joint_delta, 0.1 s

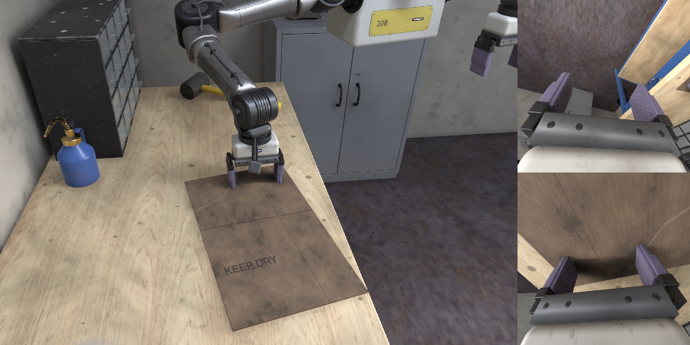R joints 25 84 -41 98 82 -76 22, 401 -566 16, 0 0 -100, -16 -99 0, 94. L joints 99 7 -84 85 98 -97 79, 504 -60 252, 0 0 -100, 0 -100 0, 94. Torso joints 361. Base. Camera 1137 -829 573, -77 29 -57, 34 94 0

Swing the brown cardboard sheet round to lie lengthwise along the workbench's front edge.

R534439508495457447605500 L500501500502500500501500
